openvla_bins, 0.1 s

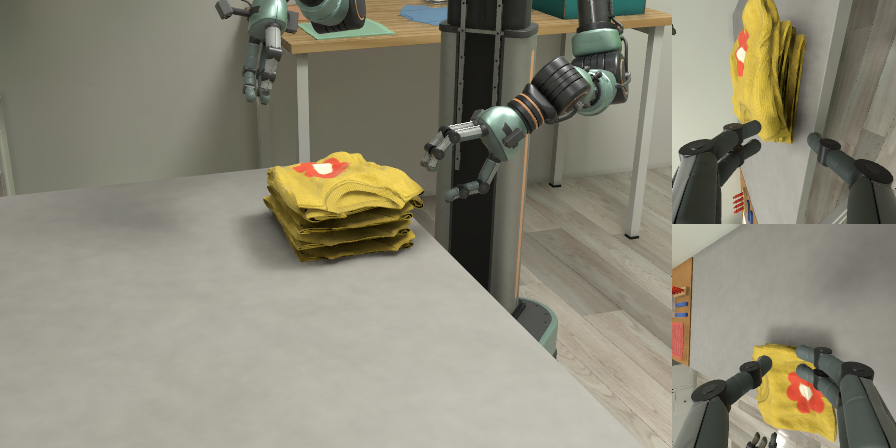R -113 -205 1443, -8 98 -19, -35 15 92, 25, tips 0 -22 146, 12 21 147, -12 21 146. L 165 -72 1462, -79 61 -6, 51 70 50, 50, tips 0 34 145, 12 -33 146, -12 -33 147. Base. Camera 1379, -1 -92 -39

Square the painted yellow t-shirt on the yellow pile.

128 128 128 128 128 128 52 128 128 128 128 128 128 128 128 128 127 129 127 128 128 128 116 128 132 128 128 124 128 128 124 128 128 128 128
